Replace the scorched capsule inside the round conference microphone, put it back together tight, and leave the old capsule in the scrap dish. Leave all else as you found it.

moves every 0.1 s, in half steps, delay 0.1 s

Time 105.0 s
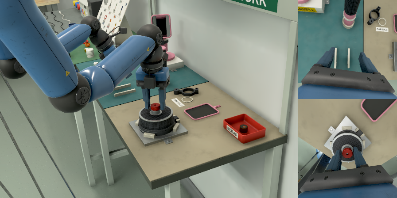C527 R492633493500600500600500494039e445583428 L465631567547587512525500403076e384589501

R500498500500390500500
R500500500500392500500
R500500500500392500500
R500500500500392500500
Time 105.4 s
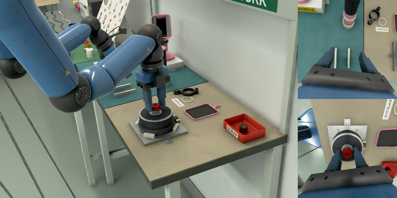C527 R492633493500600500571500571039e445583429 L465631567547587512525500403076e384589501

R500500500500392500500
R500500500500392500500
R500498500500392500500
R499498497500392500500
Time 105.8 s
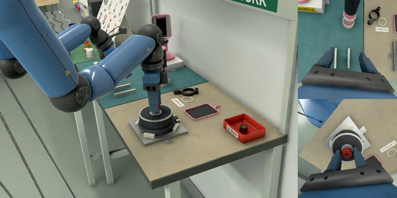C527 R492633493500600500506500600039e445583429 L465631567547587512525500403076e384589501

R499500497500392500500
R500500500500392500500
R500500500500392500500
R500500500500392500500
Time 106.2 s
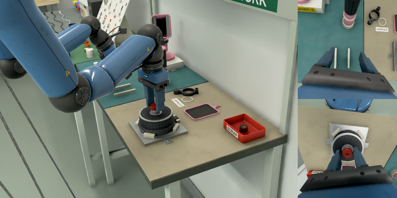C527 R492632493500600500430500571039e445583428 L465631567547587512525500403076e384589501

R500500500500390500500
R500498500500390500500
R500498500500392500500
R500500500501392498500
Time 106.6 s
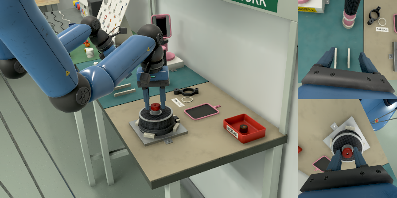C527 R492632493500600500400500495039e445583429 L465631567547587512525500403076e384589501

R500500500501392498500
R498500499500392500500
R500500500500392500500
R500500500500392500500
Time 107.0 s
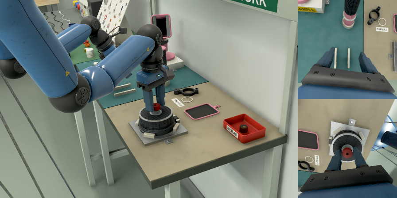C527 R492633493500600500437500423039e445583428 L465631567547587512525500403076e384589501

R500498500500392500500
R500498500500394500500
R500500500500402500461
R500500500500438500500
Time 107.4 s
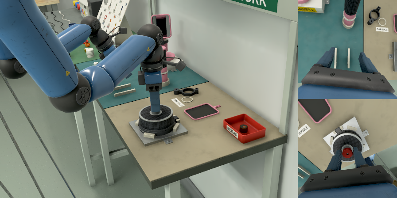C527 R492633493500600500522500402039e445583429 L465631567547587512525500403076e384589501

R500500500500476500500
hold
hold
hold
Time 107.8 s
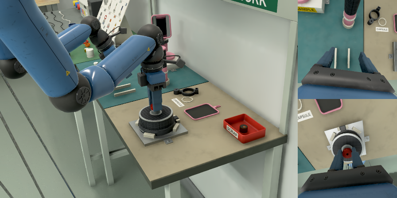C527 R492633493500600500532500405027e445583429 L465631567547587512525500403076e384589501

hold
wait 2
R498500499500546500500
R498500499500594500500
R500500500500608500500
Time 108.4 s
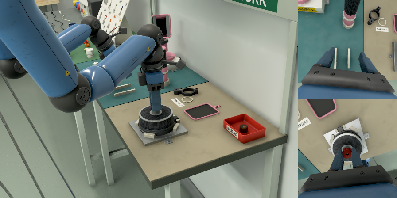C527 R492633493500600500507500400027e445583429 L465632567547587512525500403076e384589501

R500500500500608500500
R500500500500608500500
R500500500500608500500
R500500500500608500500
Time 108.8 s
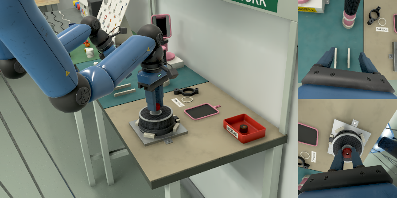C527 R492633493500600500424500435027e445583428 L465631567547587512525500403076e384589501

R500500500500608500500
R500500500500608500500
R500500500500610500500
R500500500500610500500
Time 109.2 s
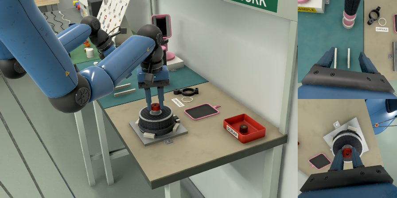C527 R492633492500600500400500502027e445583428 L465631567547587512525500403076e384589501

R500500500500608500500
R500500500500608500500
R500500500502608501500
R500500500502608501500
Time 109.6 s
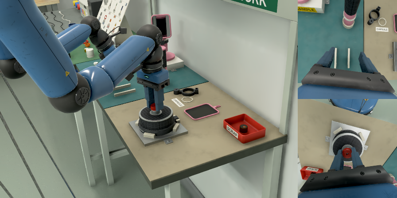C527 R492633493500600500443500582027e445583428 L465631567547587512525500403076e384589501

R500500500501608503500
R500500500501610503500
R500500500500610500500
R500500500500608500500
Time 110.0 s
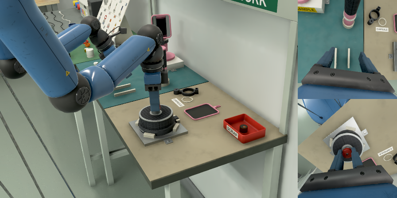C527 R492633493499600500513500599027e445583428 L465631567547587512525500403076e384589501

R500500500500608500500
R500500500500608500500
R501500498500608500500
R501500498500608500500
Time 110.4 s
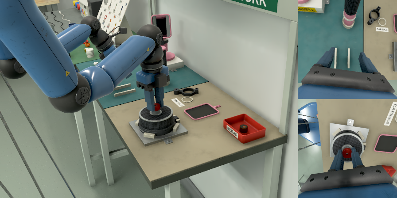C527 R492633493500600501588500548027e445583428 L465632567547587512525500403076e384589501

R501500498500608500500
R500500500499610502500
R500500500499602502512
R500500500500562500500
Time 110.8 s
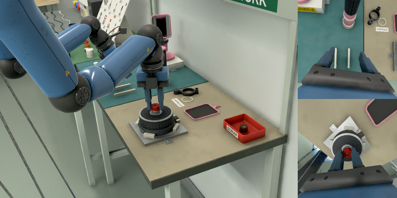C527 R492633493500600500598500478027e445583428 L465631567547587512525500403076e384589501

hold
hold
R500498500502500501500
hold
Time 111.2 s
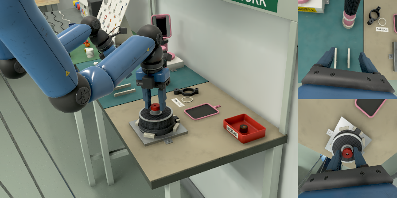C527 R492633493500600501592500461039e445583428 L465632567547587512525500403076e384589501

hold
R498500499500454500500
R498500499498408499500
R500500500498392499500
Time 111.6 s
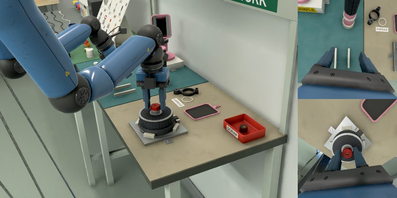C527 R492633493500600500600500495039e445583428 L465631567547587512525500403076e384589501

R500498500500392500500
R500498500500392500500
R500500500500392500500
R500500500500392500500
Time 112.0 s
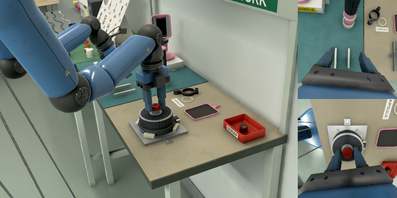C527 R492633493500600500578500563039e445583428 L465631567547587512525500403076e384589501

R500500500500392500500
R500500500500392500500
R500500500500390500500
R500500500500392500500
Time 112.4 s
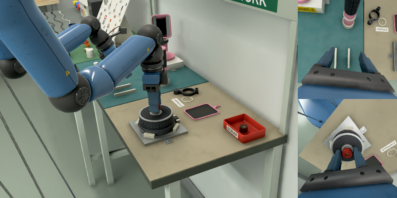C527 R492633493500600500495500600039e445583429 L465631567547587512525500403076e384589501

R500498500500392500500
R500498500500392500500
R500500500500392500500
R498500499500392500500
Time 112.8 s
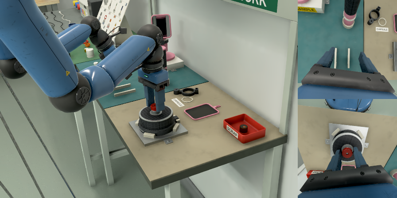C527 R492633493500600500423500563039e445583429 L465631567547587512525500403076e384589501

R498500499500390500500
R500500500500390500500
R500500500500392500500
R500498500501392498500
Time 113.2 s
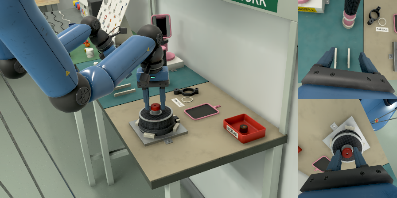C527 R492633493500600500401500485039e445583429 L465631567547587512525500403076e384589501

R500498500501392498500
R500500500500392500500
R500500500500392500500
R501500498500392500500
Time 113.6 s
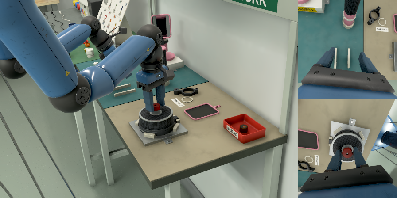C527 R492633493500600500437500423039e445583428 L465631567547587512525500403076e384589501

R501500498500392500500
R500500500500394500500
R500498500500402500461
R498498499501438498500
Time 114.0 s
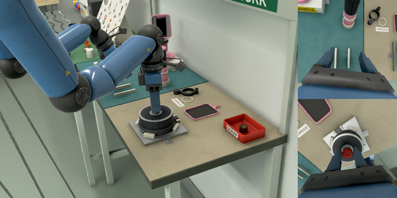C527 R492633493500600500513500401039e445583429 L465631567547587512525500403076e384589501

R500500500501476498500
R500500500
hold
hold
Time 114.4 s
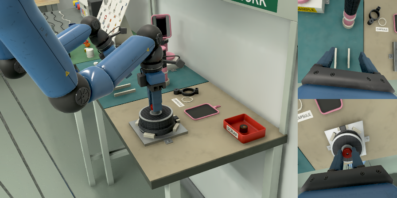C527 R492633493500600500532500405028e445583428 L465631567547587512525500403076e384589501

hold
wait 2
R500500500500546500500
R500500500499594502500
R500500500501608503500
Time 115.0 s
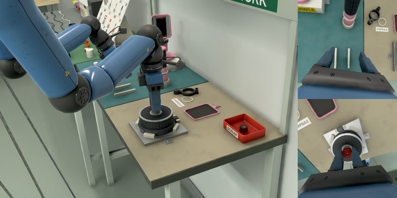C527 R492633493500600500497500400028e445583428 L465631567547587512525500403076e384589501

R500500500500608500500
R500500500500608500500
R500500500500608500500
R500500500500608500500
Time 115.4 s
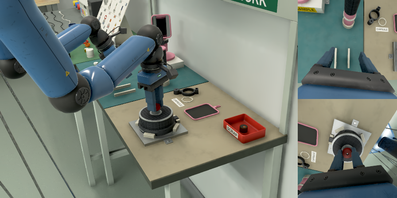C527 R492633493500600500431500427028e445583428 L465631567547587512525500403076e384589501

R500500500500608500500
R500500500499610502500
R500500500499610502500
R500500500500608500500
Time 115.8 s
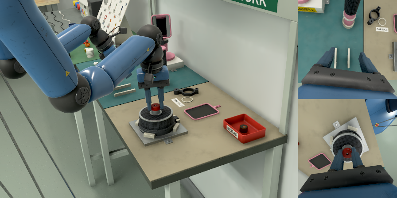C527 R492633493500600500400500503028e445583428 L465631567547587512525500403076e384589501

R500500500502608501500
R500500500502608501500
R500500500502608501500
R500500500501608503500
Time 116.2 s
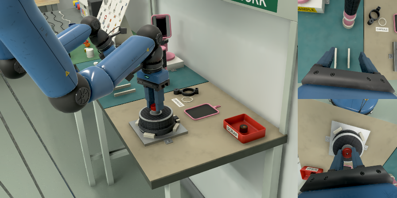C527 R492633493500600500435500576028e445583428 L465631567547587512525500403076e384589501

R500500500501610503500
R500500500502610501500
R500500500500608500500
R500500500500608500500
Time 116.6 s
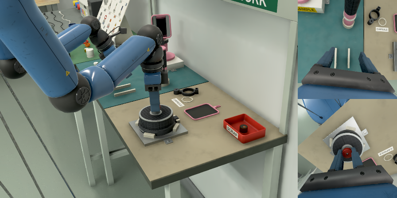C527 R492633493500600500513500599028e445583428 L465632567547587512525500403076e384589501

R500500500500608500500
R500500500500608500500
R500500500500608500500
R500500500500610500500
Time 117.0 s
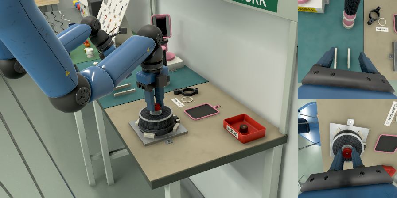C527 R492633493500600500582500557028e445583428 L465631567547587512525500403076e384589501

R500500500500610500500
R500500500500608500500
R500500500500600500512
R500500500500562500500
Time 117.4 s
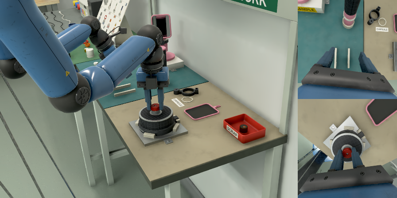C527 R492633493500600500598500478028e445583428 L465631567547587512525500403076e384589501

hold
R500500500500504500500
hold
hold
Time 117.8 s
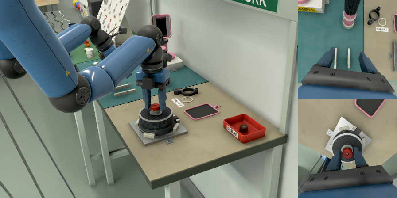C527 R492633493500600500592500460040e445583428 L465632567547587512525500403076e384589501

R498498499500456500500
R498498499500412500500
R500500500500400500500
R500500500500400500500
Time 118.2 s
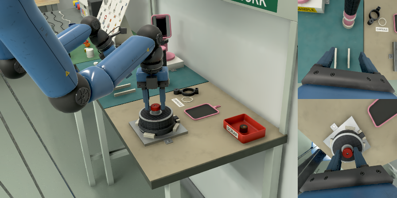C527 R492633493500600500600500502040e445583428 L465631567547587512525500403076e384589501

R500498500500400500500
R500498500500398500500
R500500500500398500500
R500500500500400500500
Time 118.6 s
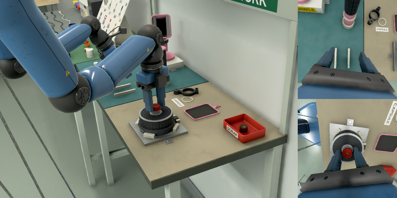C527 R492633493500600500570500572040e445583428 L465631567547587512525500403076e384589501

R500500500500400500500
R500500500500400500500
R500500500500400500500
R500498500500400500500
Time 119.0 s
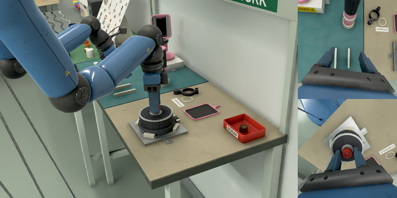C527 R492633493500600500500500600040e445583428 L465631567547587512525500403076e384589501

R500498500500398500500
R500500500500398500500
R500500500500400500500
R500498500500400500500
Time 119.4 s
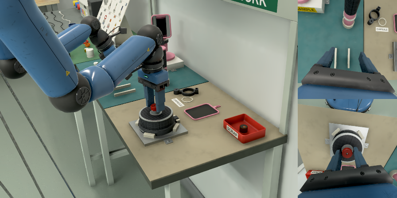C527 R492633493500600500429500571040e445583429 L465631567547587512525500403076e384589501

R500498500500398500500
R498500499501398498500
R499500497501400498500
R501500498500400500500
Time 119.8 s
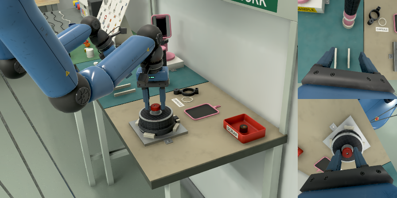C527 R492633493500600500400500491040e445583428 L465632567547587512525500403076e384589501

R500500500500400500500
R500500500500400500500
R500500500500400500500
R500498500500410500460
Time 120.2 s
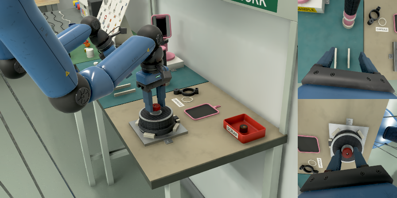C527 R492633493500600500428500431040e445583428 L465631567547587512525500403076e384589501

R500498500500444500500
R500500500500478500500
R500500500500494500500
hold
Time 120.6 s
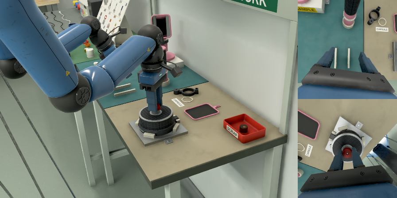C527 R492633493499600500457500410028e445583429 L465631567547587512525500403076e384589501

hold
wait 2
R500500500500542500500
R500500500500584500500
R500500500500596500500
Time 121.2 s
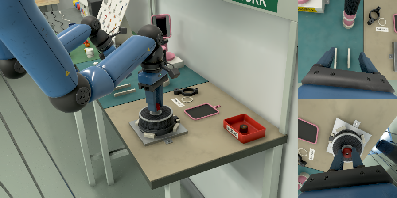C527 R492633493500600500431500428028e445583428 L465631567547587512525500403076e384589501

R500500500500598500500
R500500500500598500500
R500500500500598500500
R500500500500598500500
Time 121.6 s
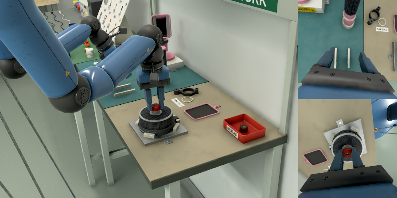C527 R492633493500600501400500494028e445583428 L465631567547587512525500403076e384589501

R500500500500598500500
R500500500499598502500
R500500500499598502500
R500500500500598500500
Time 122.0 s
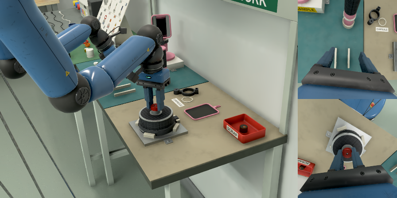C527 R492633493500600500423500564028e445583428 L465631567547587512525500403076e384589501

R500500500500598500500
R500500500500598500500
R500500500502598501500
R500500500502598501500
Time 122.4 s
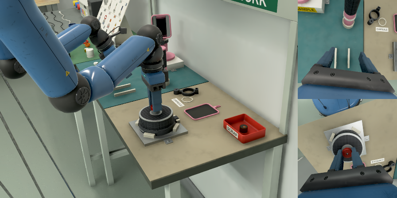C527 R492633493500600500488500599028e445583428 L465631567547587512525500403076e384589501

R500500500500596500500
R500500500502588501500
R500500500502580501500
R500500500500576500500
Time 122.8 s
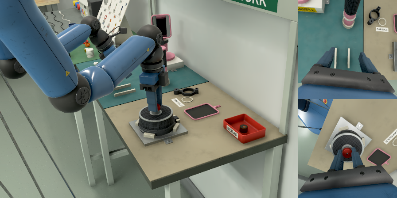C527 R492633493500600500553500585028e445583428 L465631567547587512525500403076e384589501

R500500500500576500500
R500500500500576500500
R500500500500578500500
R500500500500578500500
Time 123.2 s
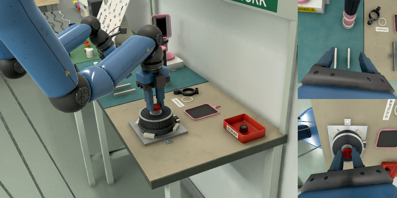C527 R492633493500600500587500549028e445583428 L465631567547587512525500403076e384589501

R500500500500570500500
R500500500500544500500
hold
hold
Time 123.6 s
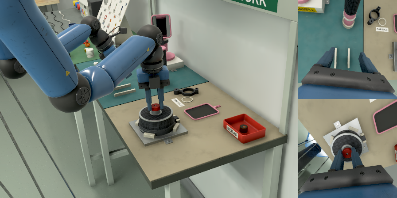C527 R492633493500600500599500512027e445583429 L465631567547587512525500403076e384589501

hold
R498500499500504500516
hold
hold
R500498500
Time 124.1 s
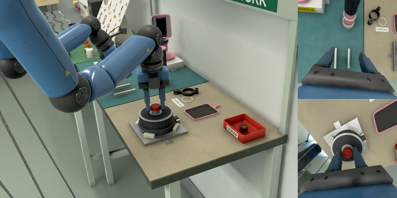C527 R492633493500600500599500510043e445583428 L465632567547587512525500403076e384589501

hold
hold
R500492500
R500480500
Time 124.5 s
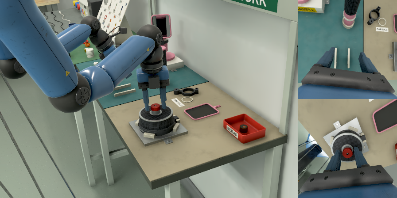C527 R492632493500600500600500510043e445583429 L465631567547587512525500403076e384589501

R504464495503500497504
R509448489509500495500
R515446480515500491513
R523456470521500485500
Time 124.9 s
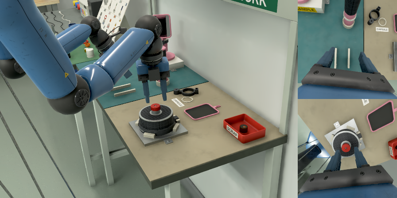C527 R494624491503600505599496510048e445583427 L465632568547587512525500403076e384589501

R528464464525500480510
R530464465526500478500
R529466466525500480507
R525472471522500483500
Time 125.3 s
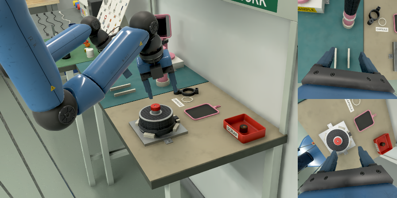C527 R500615483518595524598480507071e439587416 L465631567547587512525500403076e384589501

R520478478516500487503
R513484484510500491500
R507490492507500494500
hold
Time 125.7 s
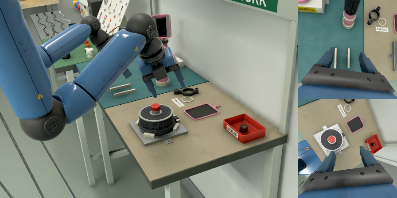C527 R504610479526590535596471505075e434588409 L465631567547587512525500403076e384589501

R500500500
hold
hold
hold
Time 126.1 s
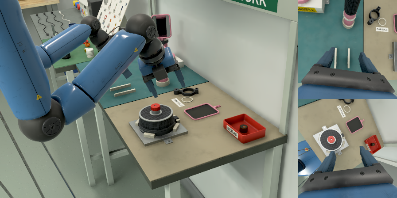C527 R504610479526590535595470504075e433588409 L465631567547587512525500403076e384589501

hold
hold
hold
hold
